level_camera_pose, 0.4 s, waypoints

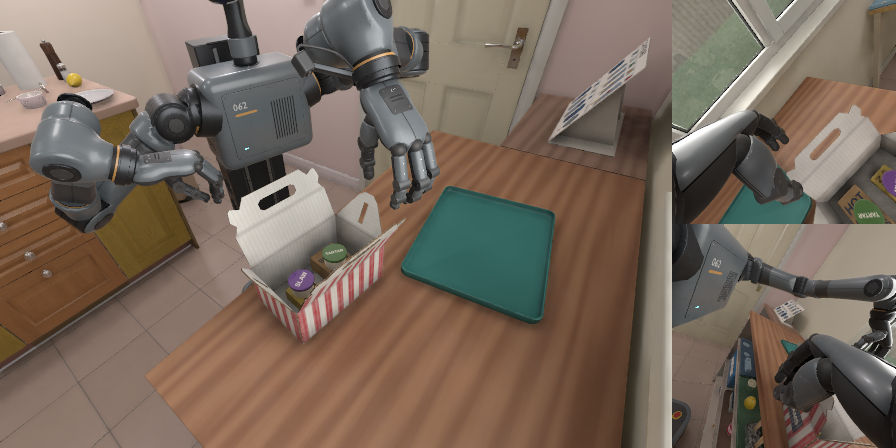R -270 350 517, 28 94 21, 86 -34 39, 3, tips 17 38 123, 24 56 124, 6 57 124, -14 59 121. L 59 265 397, -5 100 7, -54 -8 84, 58, tips 16 -9 124, 27 -84 125, 6 -84 124, -16 -84 121. Base. Camera 539, -3 65 76, 100 5 0
R432588379528594521586466539003t500500500i500500500m500500500r500500500 L515566349495600507446492584058t500500500i500500500m500500500r500500500 B500500500

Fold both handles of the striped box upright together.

R445588382528592528569460561005t500498501i500502500m500501500 L515579345495600506431492572058
